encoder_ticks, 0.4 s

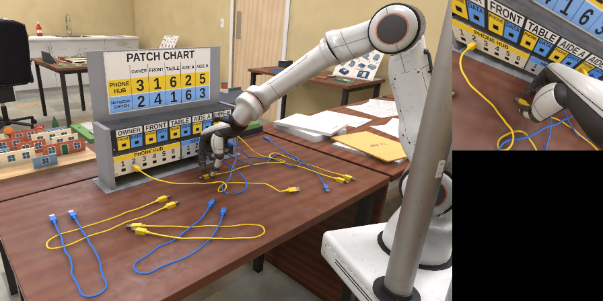R joints -39 16 112 -17 17 31, 541 416 31, -6 19 -98, 95 33 1, 16, tips 22 40 177, 22 93 178, 9 62 105, -14 57 93, -30 56 84. Torso joints 330. Base. Camera -505 655 508, 90 -26 -36, -27 -96 2
1606,2226,3318,1849,2237,2403,16,22,40,177,22,93,178,9,62,105,-14,57,93,-30,56,84,330,0,0,2048

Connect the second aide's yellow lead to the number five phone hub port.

1606,2235,3323,1839,2221,2420,16,22,40,177,22,92,178,9,62,106,-14,57,94,-30,55,85,330,0,0,2048
